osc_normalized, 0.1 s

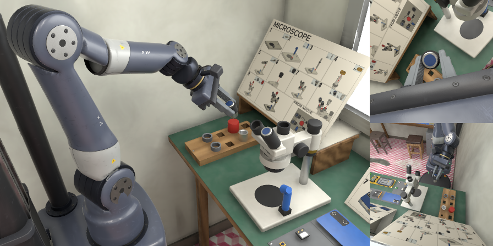R 446 52 261, 64 -24 -73, -60 -75 -28, 30. Base. Camera -2 -611 766, 34 75 -57, 89 -45 -6

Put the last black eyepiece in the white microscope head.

[-0.034, -0.083, 0.060, 0.016, -0.045, -0.100, 0.98, 0.000, 0.000, 0.000]
